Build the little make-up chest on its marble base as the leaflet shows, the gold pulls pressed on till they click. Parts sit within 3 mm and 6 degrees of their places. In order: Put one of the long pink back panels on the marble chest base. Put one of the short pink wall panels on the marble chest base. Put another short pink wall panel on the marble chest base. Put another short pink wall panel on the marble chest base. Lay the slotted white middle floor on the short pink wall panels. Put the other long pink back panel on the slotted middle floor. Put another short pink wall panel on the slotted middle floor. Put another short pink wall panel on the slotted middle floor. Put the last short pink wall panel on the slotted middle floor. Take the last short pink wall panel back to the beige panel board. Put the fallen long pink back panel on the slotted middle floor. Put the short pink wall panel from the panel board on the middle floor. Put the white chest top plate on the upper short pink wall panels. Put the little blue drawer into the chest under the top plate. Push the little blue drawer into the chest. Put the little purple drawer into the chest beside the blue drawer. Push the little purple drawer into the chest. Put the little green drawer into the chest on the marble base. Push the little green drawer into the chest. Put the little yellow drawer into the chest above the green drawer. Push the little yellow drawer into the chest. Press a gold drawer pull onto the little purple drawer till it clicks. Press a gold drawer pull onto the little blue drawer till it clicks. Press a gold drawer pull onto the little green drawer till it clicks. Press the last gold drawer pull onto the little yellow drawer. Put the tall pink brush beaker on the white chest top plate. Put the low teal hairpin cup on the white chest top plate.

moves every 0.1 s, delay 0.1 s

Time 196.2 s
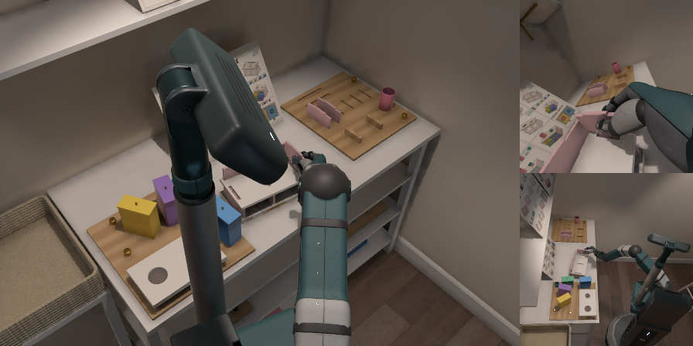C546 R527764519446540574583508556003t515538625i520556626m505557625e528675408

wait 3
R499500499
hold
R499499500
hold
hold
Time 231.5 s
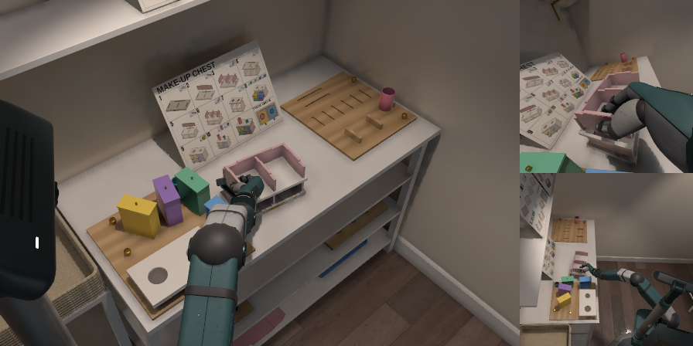C546 R482765494449554567581505558003t515537624i521554625m504555625e480678375

R499508503
R500506501
R500505500
R500504500
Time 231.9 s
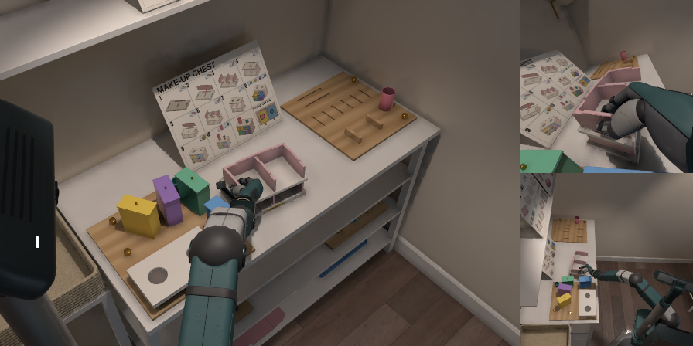C546 R481769495449554567581505558003t515537624i521554625m504555625e480682377

R500504500
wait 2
R501501499
hold
Rt500510496i499493497m500495497
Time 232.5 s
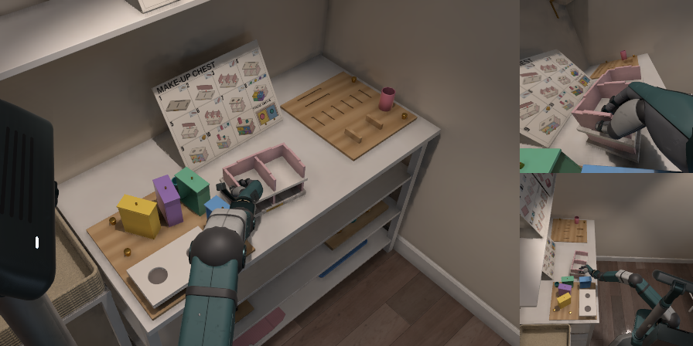C546 R481770495449553567581505558003t516536624i521554625m504555625e480683377

Rt500504499i500497499m500498499
Rt500499500i500501500m500501500
Rt500497500i500503500m500503500
Rt499495500i500505500m500505500
Rt499490500i500512500m500512500
Rt499493500i500510500m500510500
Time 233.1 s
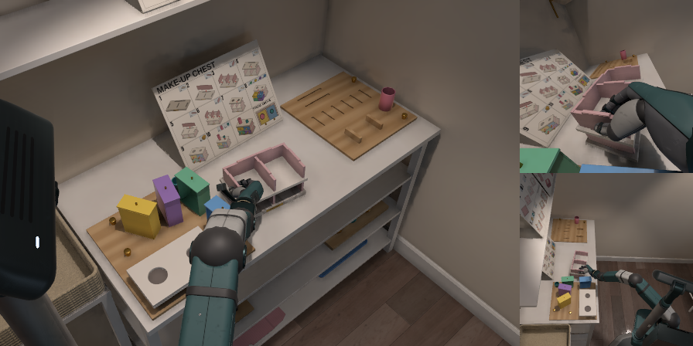C546 R481770495449554567581505558012t515532624i521559625m504559625e480683377

Rt500496500
hold
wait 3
Rt500505500i500496500m500496500
hold
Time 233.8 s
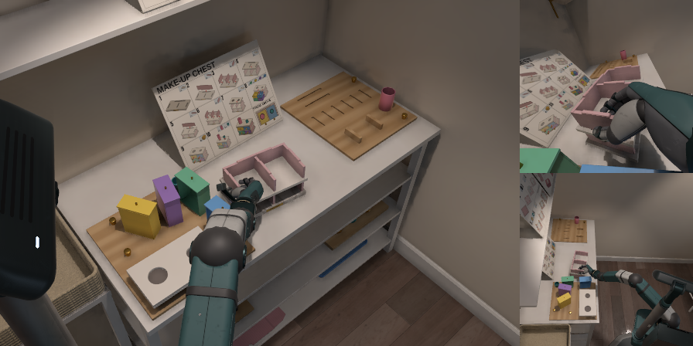C546 R481770495449554567581505558026t515526624i521567625m504568625e480683377

Ri500496500m500496500
Rt500503500i500496500m500496500
Rt500503500i500496500m500496500
Rt500503500i500496500m500496500
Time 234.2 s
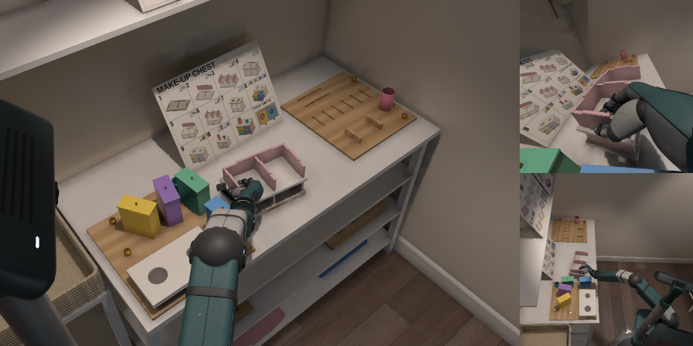C546 R481770495449554567581505558017t515531624i521563625m504563625e480683377

Rt500503500i500496500m500495500
Rt500503500i500496500m500495500
Rt500504500i500496500m500495500
Rt500504500i500495500m500495500
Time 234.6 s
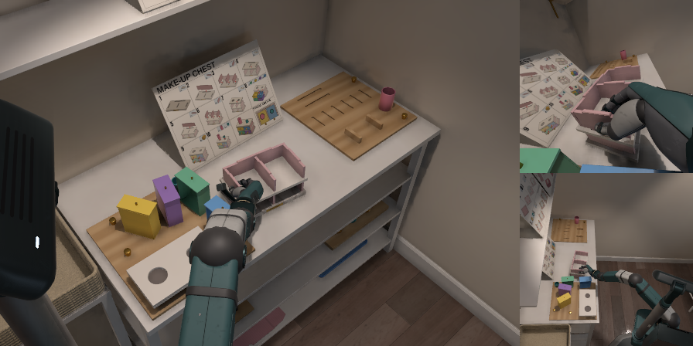C546 R481770495449554567581505558008t515535624i521558625m504557625e480683377

Rt500499500i500495500m501500500
Rt500505498i500497499m500499499
Rt501512496i499495497m500497498
Rt502518494i499493496m500495498
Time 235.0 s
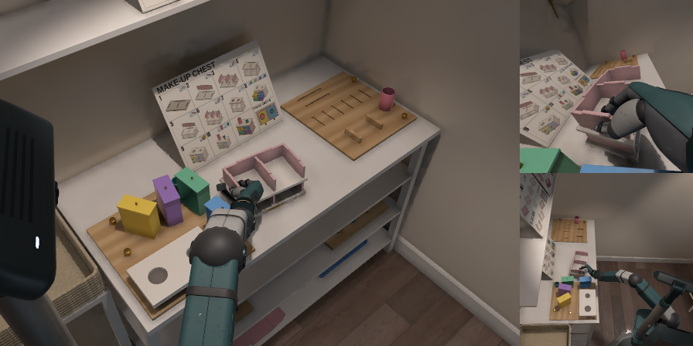C546 R481770495449554567581505558006t515534625i521554626m504555625e480683377

Rt502516495m500495498
Rt501515495i500491497
Rt501514495m500494497
Ri499490496
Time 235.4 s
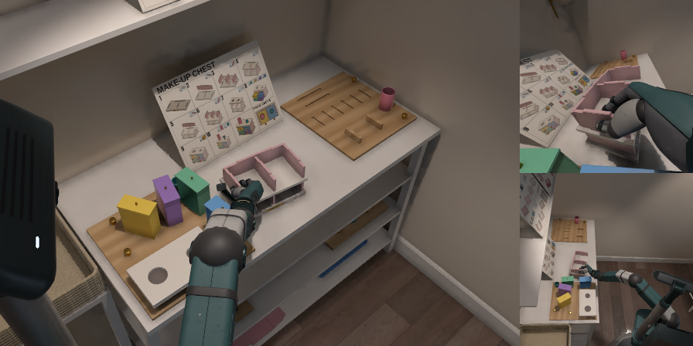C546 R481770495449554567581505558003t516537624i522555625m504555625e480683377

hold
R500499500
R500495500
R500489499
R500487499
R500489500
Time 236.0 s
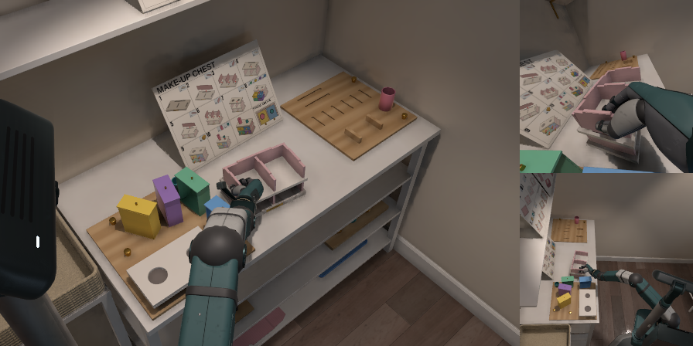C546 R482768495449554567581505558003t515537624i521555625m503555625e480682376

R500494500
hold
hold
hold
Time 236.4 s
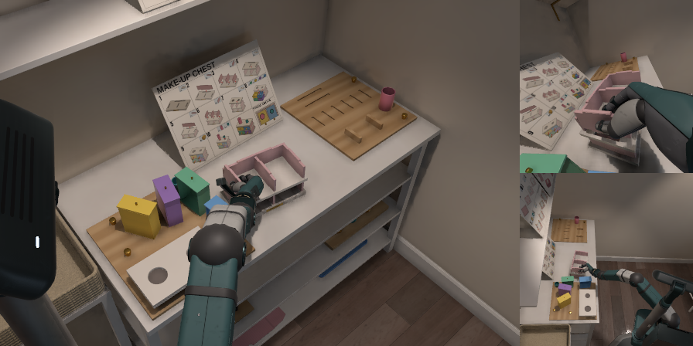C546 R482765495449554567581505558003t515537624i521555625m503555625e480680376

R501504499502500501500
R502508499503501501500
R502510499503501501500
R501510499503501501500
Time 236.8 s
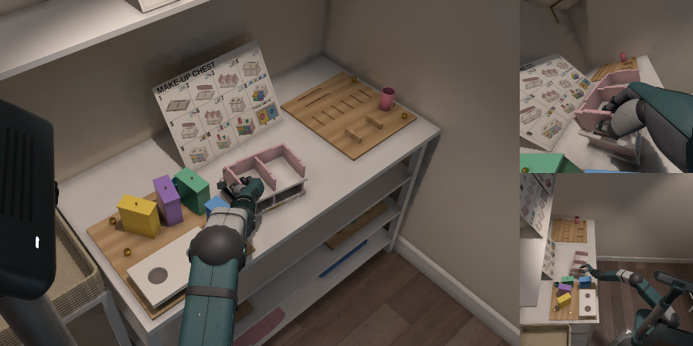C546 R482767495449551569582504557003t515537624i521555625m503555625e480681376

R501508499503501501500
R501507500
R501508499500500500500t499514495m501495498
R500508498
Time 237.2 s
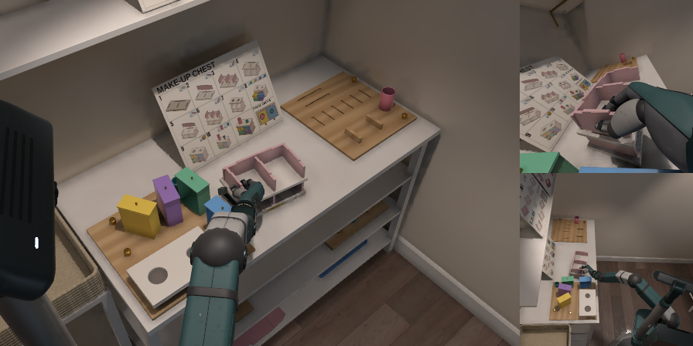C546 R482770495449548571582503557003t517537624i521555625m504554625e480685377

R500507498
hold
hold
R501499499
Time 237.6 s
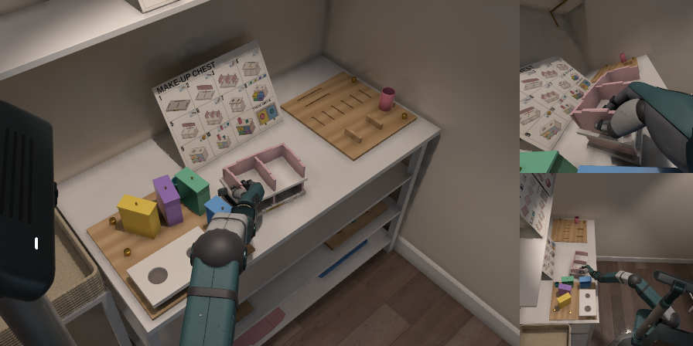C546 R482770495449548571582503557002t517537624i521555625m504554625e480685378

R500492499
R500489499t496514495
R500490499
R500495499
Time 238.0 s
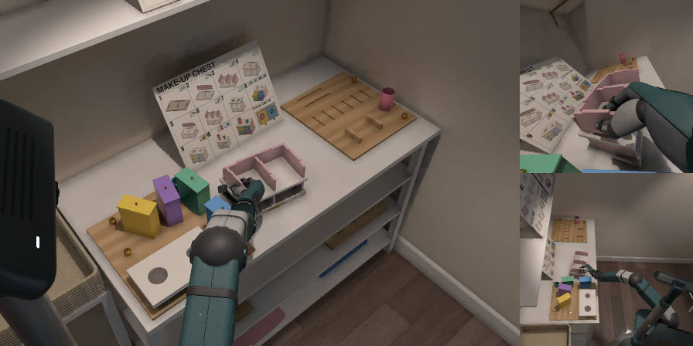C546 R482767494449548571582503557003t516537624i520555625m504555625e480683377

hold
hold
hold
R500500500502501501500
R500500500505501503500
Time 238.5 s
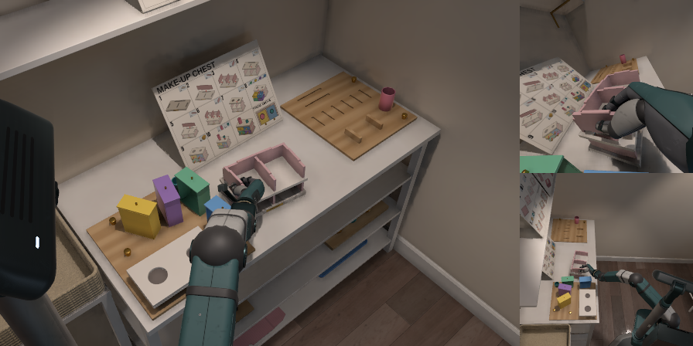C546 R482767494449549571582503557003t515537624i520555625m504555625e480682376

R500501499506502504500
R500502499506502504500
R500502499507502504500
R500501500507502505500
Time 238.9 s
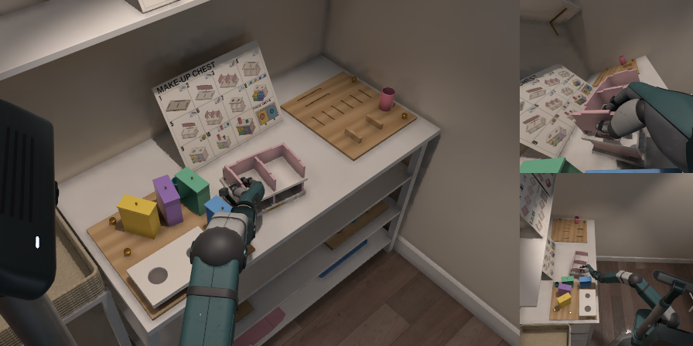C546 R482767494448540576583503555003t515537624i520555625m504555625e480684377

R500501500506501504500
R500503499505501503500
R500505499
R500506500
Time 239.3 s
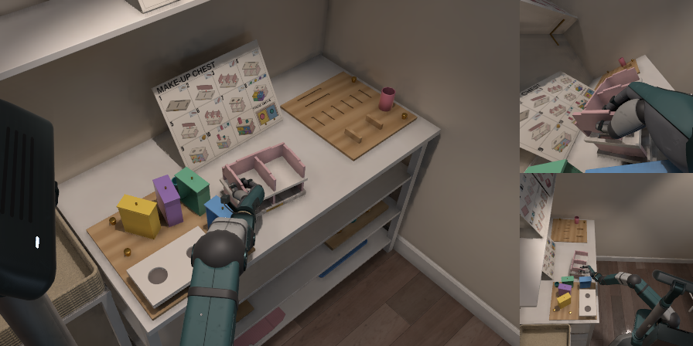C546 R482767495448530580584503554003t515537624i520555625m504555625e480688378

R500507500
R500507500
R500508499
R501510499
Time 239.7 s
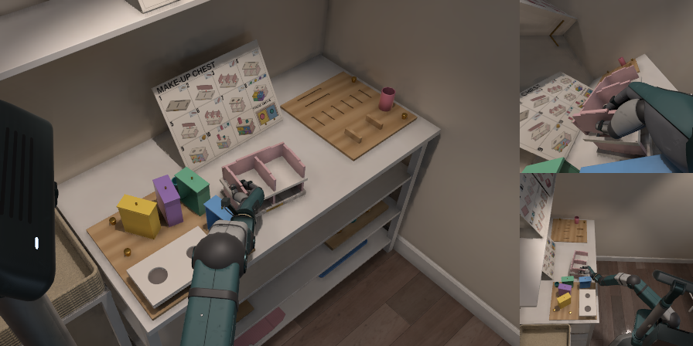C546 R482769495448529580584503554003t515537624i521555625m504555625e480690379

hold
hold
hold
hold
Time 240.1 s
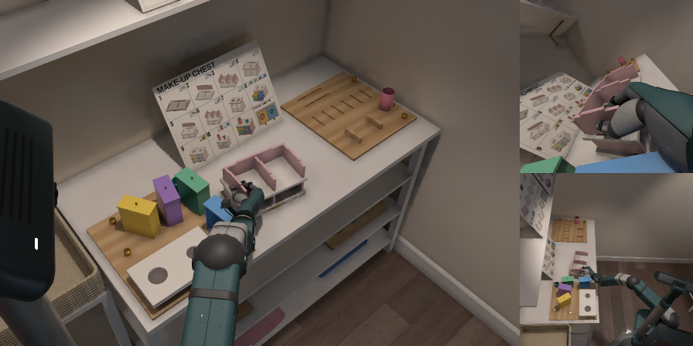C546 R482770495448528580584503554003t515537624i521555625m504555625e480691379

R500497499
R500488499
R500484499
R500485499
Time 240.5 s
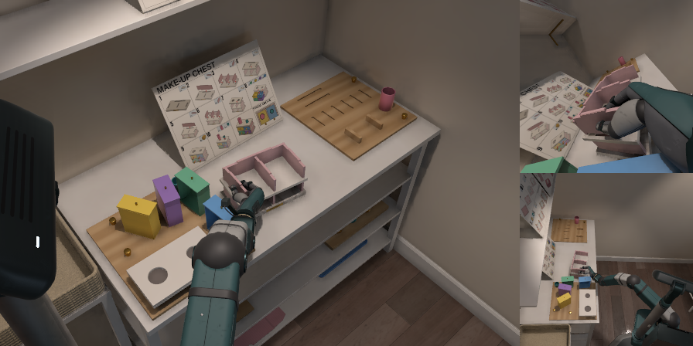C546 R482768495448529580584504554003t514537624i521555625m504555625e480689379

R500493499
hold
hold
R500499500
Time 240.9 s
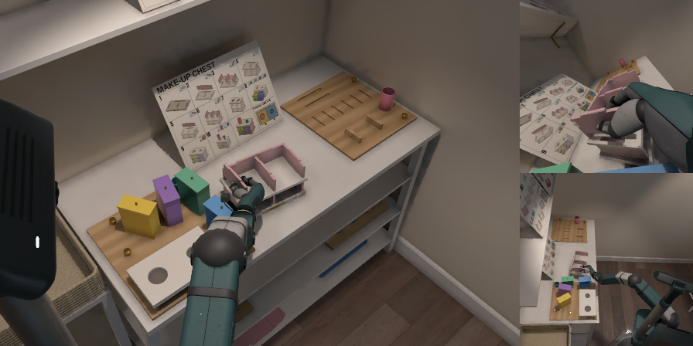C546 R482764494448529580584503554003t514537624i520555625m504555625e480686378

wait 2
R501501500501501503500t500514495i500492497m500493497
R501502501502502506500
R501503501503502508500
R501503502504502509500
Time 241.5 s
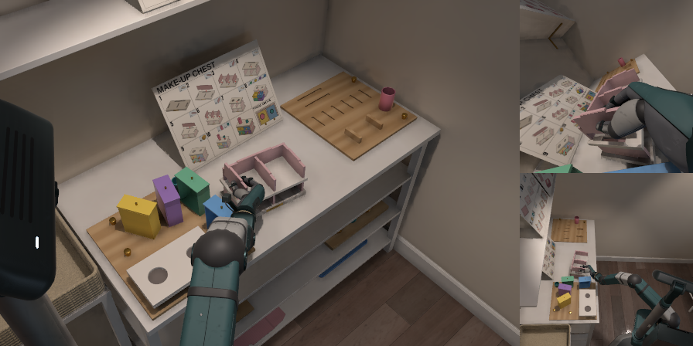C546 R482765495448526581585506553003t514537624i521555625m504555626e480687378

R502503502504502510500
R502503501503502509500
R502503501502502507500
R501505500501501505500
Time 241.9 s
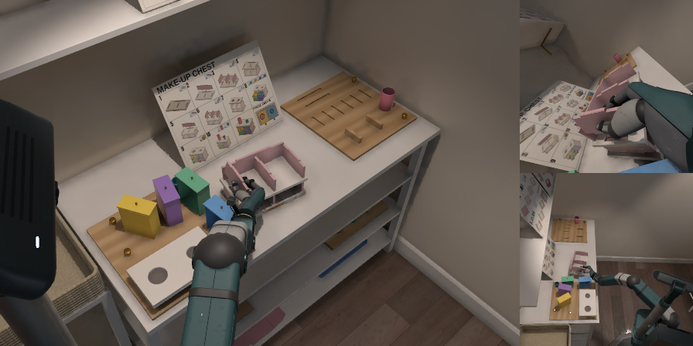C546 R483766496448514584585516550003t514537624i521555625m504555626e480690379

R501506500501501503500
R500506500
R500506500
R500506499t501514495
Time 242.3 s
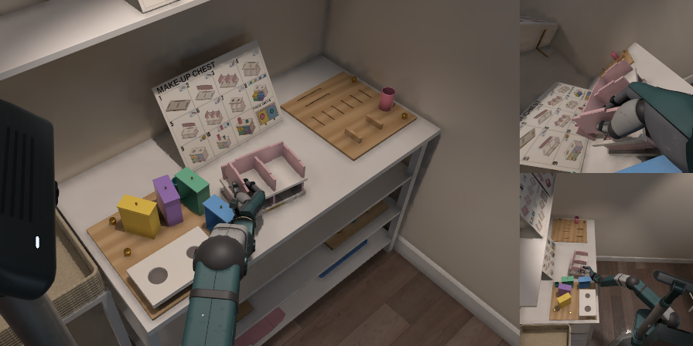C546 R483768496448510585585519550003t514537624i521555625m504555626e480693380

R501507499
R501507500
R500509499
R500508499
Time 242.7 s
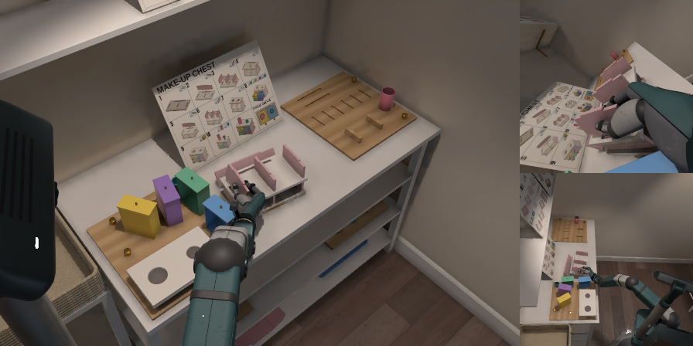C546 R483770496448510585585519550003t516537624i521555625m504554625e480696380

R500505499
hold
hold
hold
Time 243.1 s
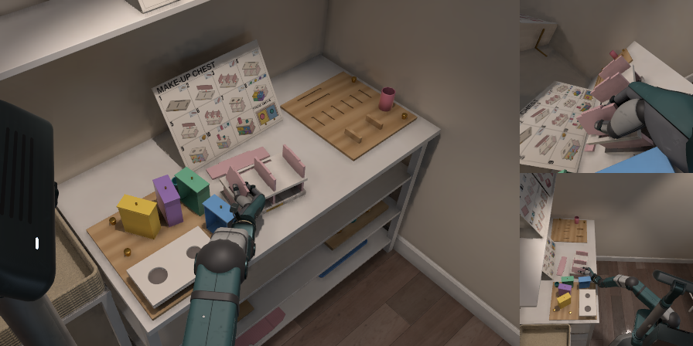C546 R483771496448509585585519550002t517537624i521555625m504553625e480697380

Rt496514495m501496498
R500500499
R500494499
R500489500500500500500
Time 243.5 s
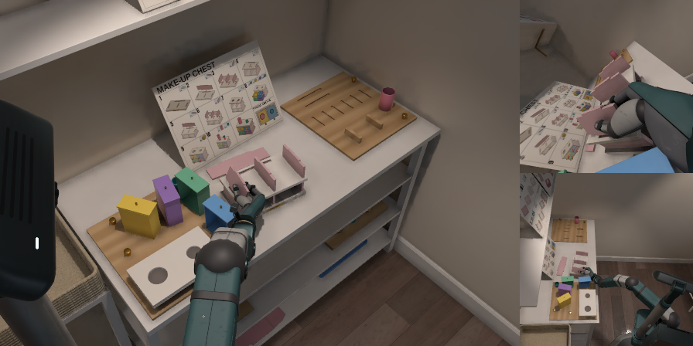C546 R483771496448510585585519550003t517537624i521555625m504553625e480696380

R500485500
R500486500
R500489500
R500492500
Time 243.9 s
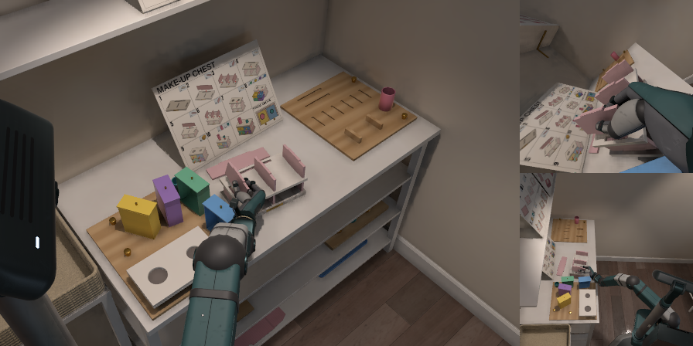C546 R483766496448510585585519550003t515537624i521555625m504555625e480692379

hold
hold
hold
R499502499501500498500
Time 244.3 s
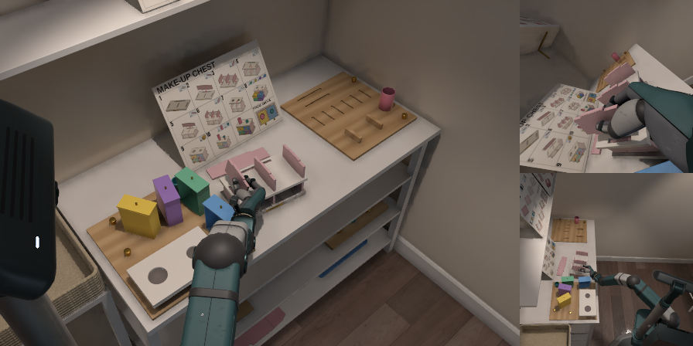C546 R483764496448510585585519550003t515537624i521555625m504555625e480690379

R498504498503499497500
R497506498504499497500
R497507498503499497500
R499506499
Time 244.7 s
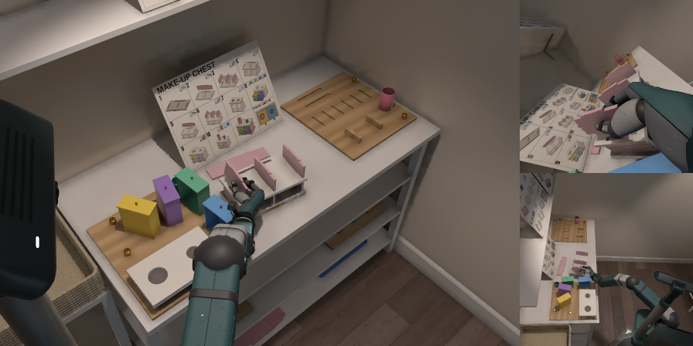C546 R482766495447509585585514551003t515537624i521555625m504555625e480693379

R500506499501500500500
R500506500
R500506500t500514495
R500506499
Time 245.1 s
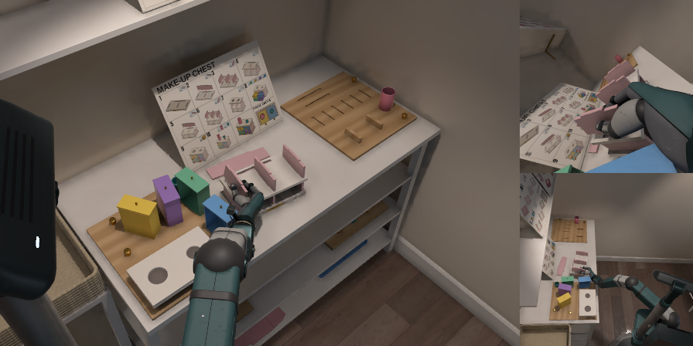C546 R482769495447508585585512552003t515537624i521555625m504555625e480696380

R500506499
R500505500
R501505500
hold
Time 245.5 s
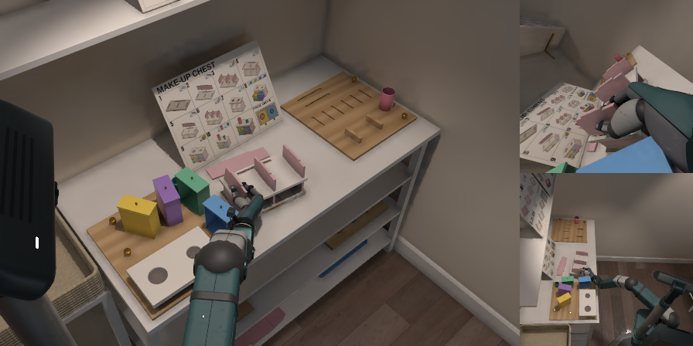C546 R482771495447508585585512552003t516537624i521555625m505554625e480698380

hold
hold
R500495499
R500487500
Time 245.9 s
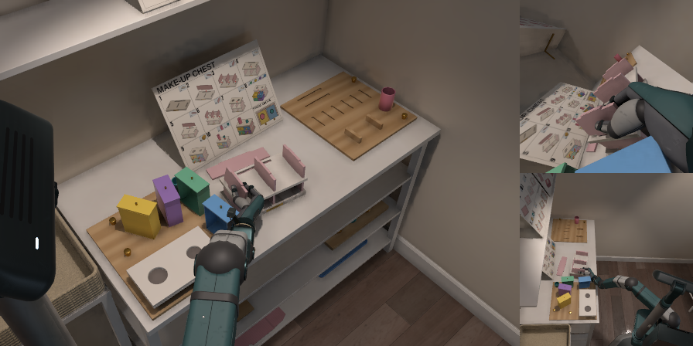C546 R482771495447508585585512552003t516537624i521555625m505554625e480698380

R500483500
R500486499
R500491500
hold
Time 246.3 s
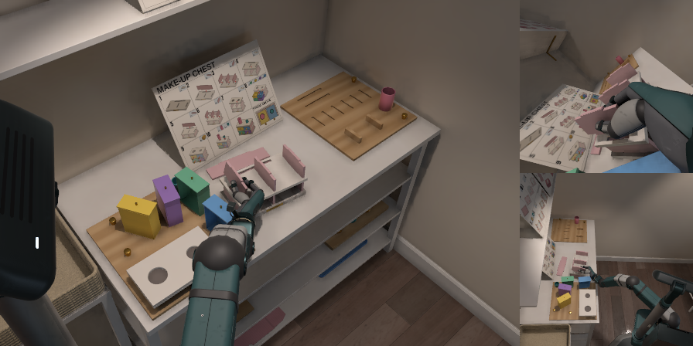C546 R482765495447508585585512551003t515537624i521555625m505555625e480693380

hold
R499503500501500499500
R499507500502500498500
R500509500502500499500
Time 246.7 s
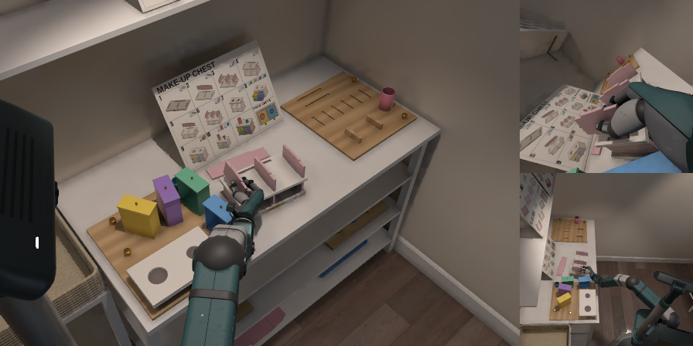C546 R482766495447508585585511552003t515537624i521555625m505555625e480693380

R500508499
R500506499501500500500
R500506500
R500506500
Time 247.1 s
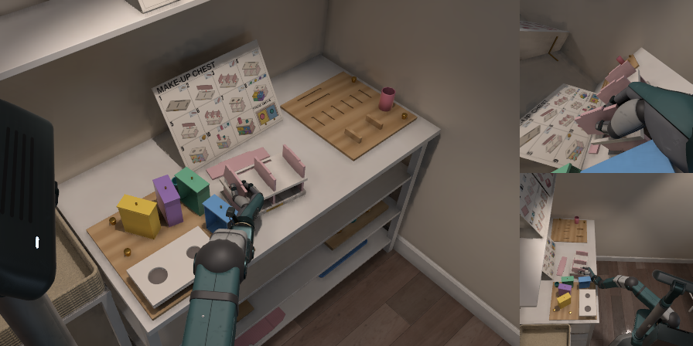C546 R482769495447507585585510552003t515537624i521555625m505555625e480697380

R500506500
R500506499
R500505499
R501505499
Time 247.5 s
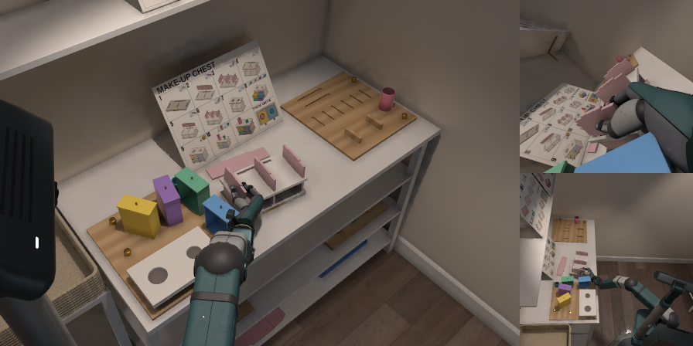C546 R482771495447506585585509552003t516537624i521555625m505554625e480700381

hold
R500504499
hold
R500502499
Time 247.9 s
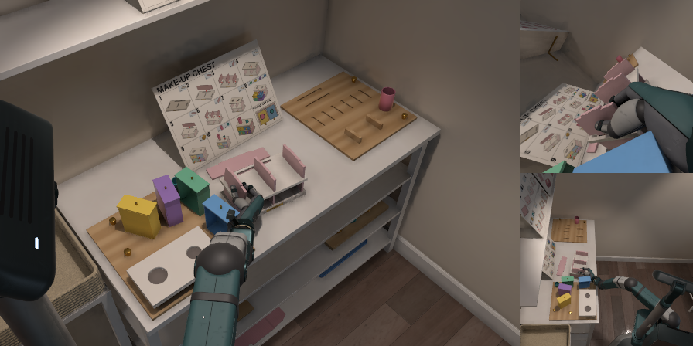C546 R482771495447506585585509552003t516537624i521555625m505554625e480700381

R500496499
R500488500
R500484500
R500486499
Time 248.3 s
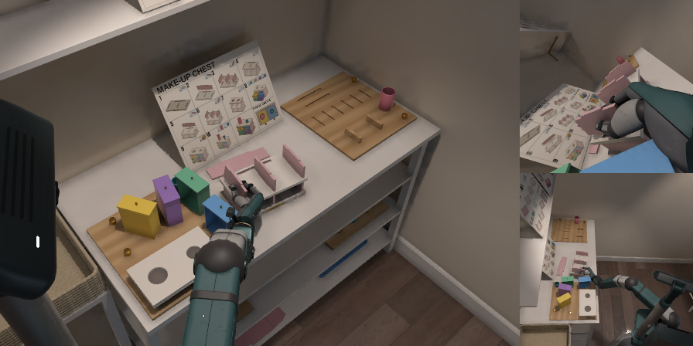C546 R482768495447507585585510552003t515537624i521555625m505555625e480697380

R500493499
hold
hold
R501493500
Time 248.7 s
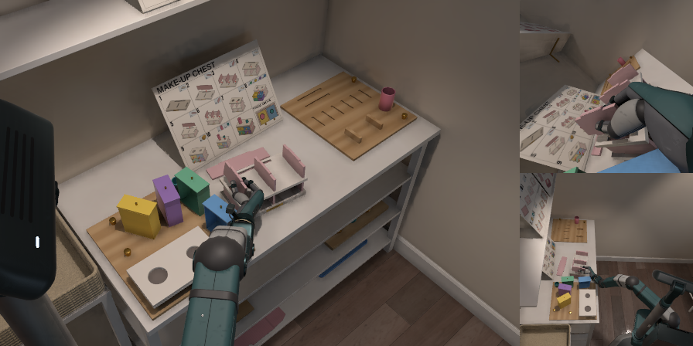C546 R482766495447507585585510552003t515537624i521555625m505555625e480694380

R502485500
R503478500
R506474499500501499500
R515475495500502499500
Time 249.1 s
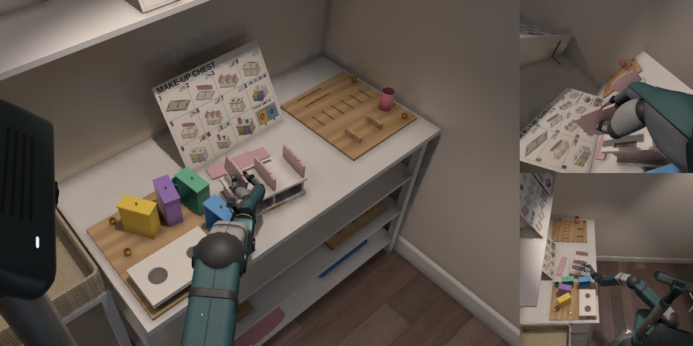C546 R483758495448507585585510552003t515537624i521555625m505555625e480689379

R526477489500504499500
R538479480500506499500
R546481474499507499500
R543484475499507498500
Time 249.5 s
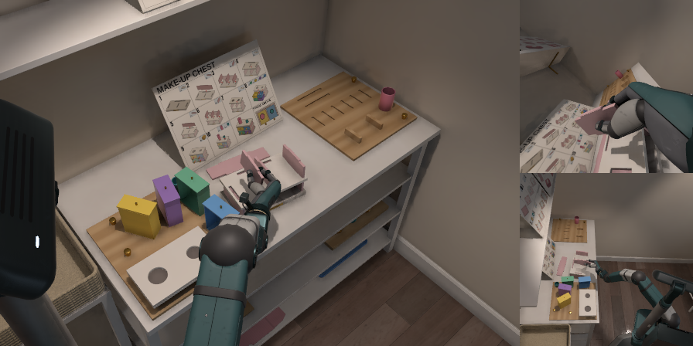C546 R497749488454508589589508545003t515537624i521555625m505555625e485679375

R534488479500506498500
R523492486500504499500
R514495492
R507498496500501500500
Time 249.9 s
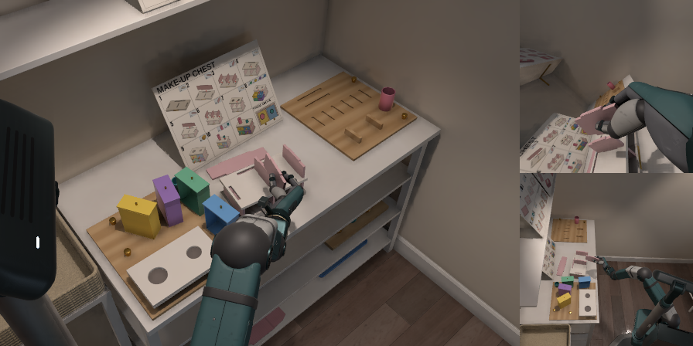C546 R510744481461510592592507539003t515537624i521555625m505555625e491670370

hold
hold
hold
B504500503
B511500508
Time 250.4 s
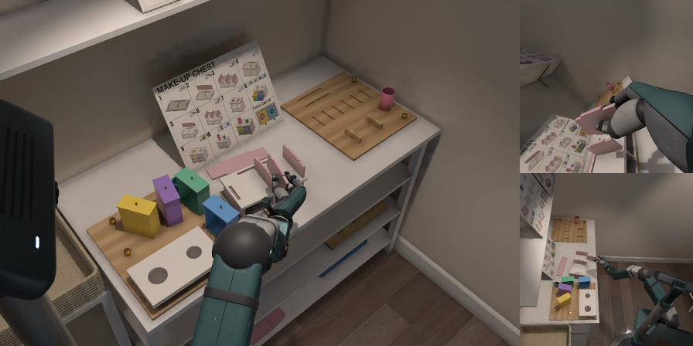C546 R511744480462510592592507538003t515537624i521555625m505555625e491670369

B519500514
B526500519
B533501525
R499500500 B540501530
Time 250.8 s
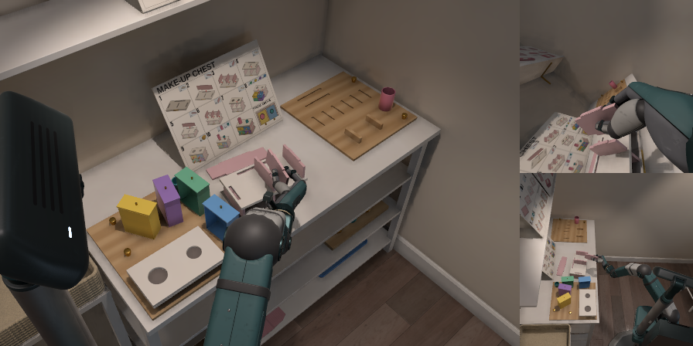C546 R511744486457509590590507542003t515537624i521555625m505555625e495670373

B546501533
B552502537
B557502542
B561502543
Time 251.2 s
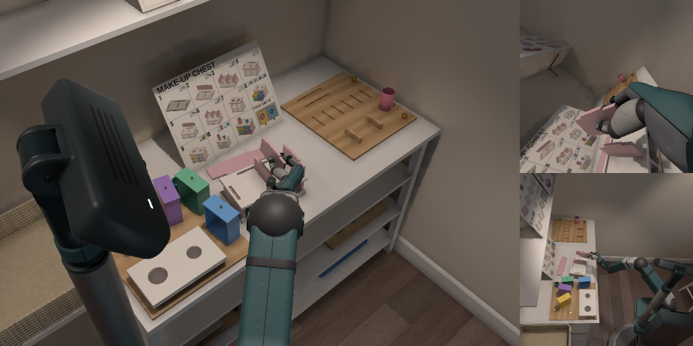C546 R508744499447509585585507552003t515537624i521555625m505555625e505670385

B564503546
R500500500 B567503549
B569503549
B570503550
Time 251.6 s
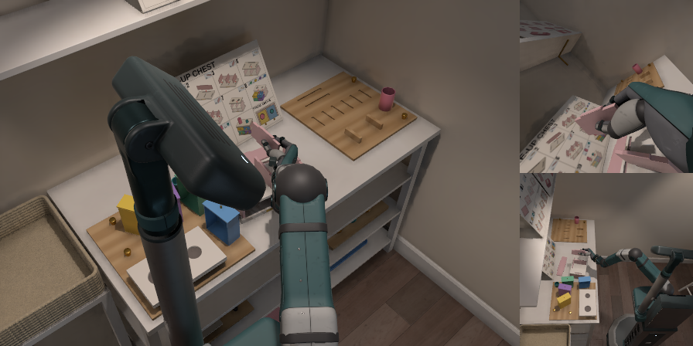C546 R504744517436509576577507564003t515537624i521555625m505555625e516670403

B570504551
B569503549
B567503546
B565503546
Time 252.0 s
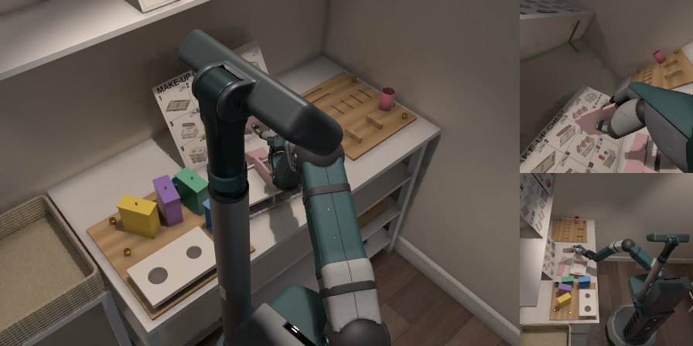C546 R496744535425510565566507575003t515537624i521555625m505555625e526670424

B562503545
B558503541
B553502537
B548502533
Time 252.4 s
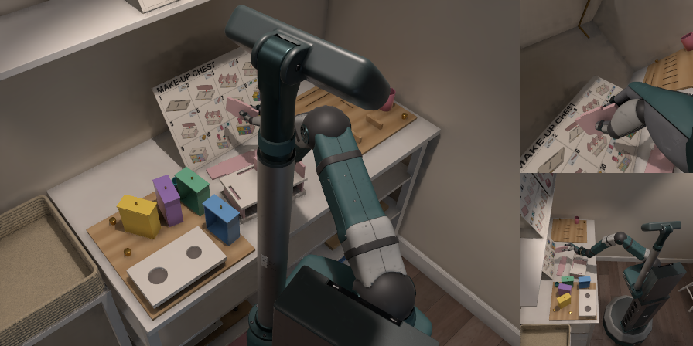C546 R486744549417509554555507583003t515537624i521555625m505555625e531670444

B542502530
B535501524
B527501518
R501499499 B520501514
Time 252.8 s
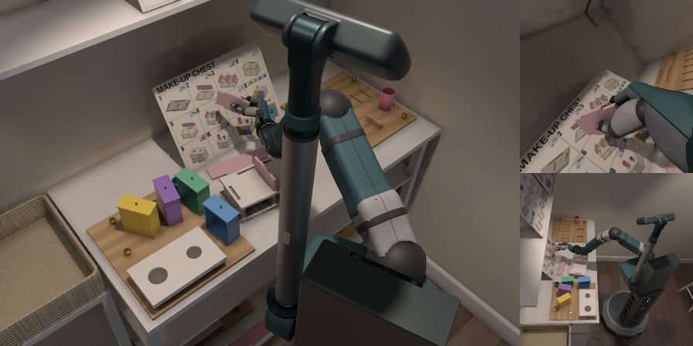C546 R480744558412510547548507588003t515537624i521555625m505555625e534670458

R501499499 B513501509
hold
hold
hold
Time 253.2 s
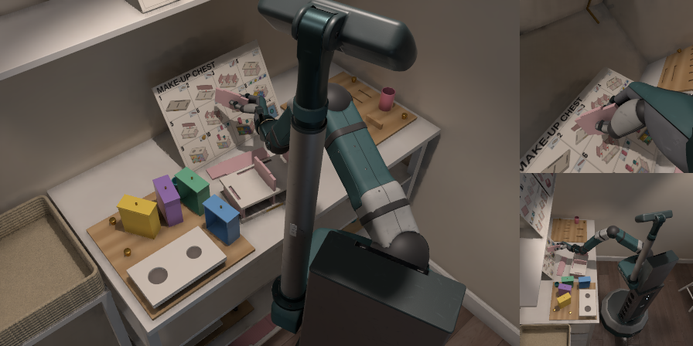C546 R479744561411510545546507588003t515537624i521555625m505555625e535670463

R500500500
hold
hold
hold
